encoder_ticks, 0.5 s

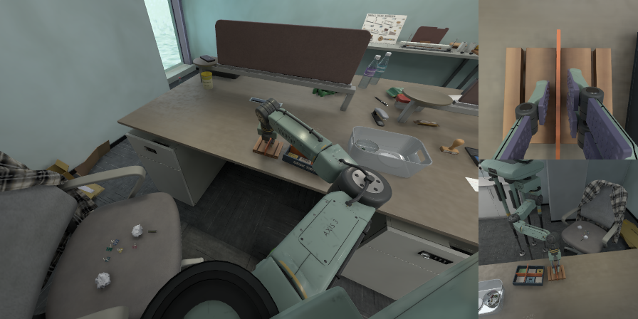R joints 78 88 -88 88 66 -76 -123, 776 -393 800, 33 -32 -89, -70 -71 0, 18. Torso joints 600. Base. Camera 231 -29 1331, 65 -25 -72, -36 -93 0
2934,3052,1047,3051,2796,1178,650,18,600,0,0,2048

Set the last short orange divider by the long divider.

2934,3052,1047,3051,2797,1177,649,0,600,0,0,2048
